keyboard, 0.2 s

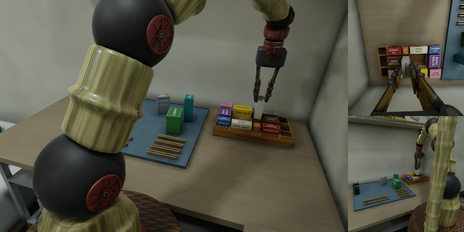R 339 347 790, 0 100 0, -96 0 27, 25. Base. Camera 515, 1 49 87, 100 -1 0

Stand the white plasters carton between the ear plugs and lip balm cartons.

> f20 w1 x4
